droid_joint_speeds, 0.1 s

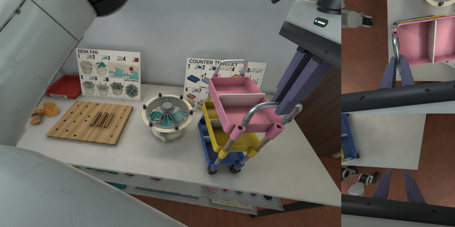R joints 118 53 -107 72 -76 100 8, 519 -401 344, 0 0 -100, 18 -98 0, 32. L joints 119 -2 -87 73 -65 92 13, 412 -106 407, 6 -12 -99, 91 42 0, 11. Torso joints 370. Base. Head 23 48. Camera 143 31 598, 62 26 -74, 39 -92 0

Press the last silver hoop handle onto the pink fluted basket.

[0.00, 0.00, 0.00, 0.00, 0.00, 0.00, 0.00, 0.75, -0.07, 0.02, -0.05, 0.08, -0.05, -0.08, 0.03, 1.00, 0.000, 0.000, 0.000, 0.00, 0.00, 0.00]
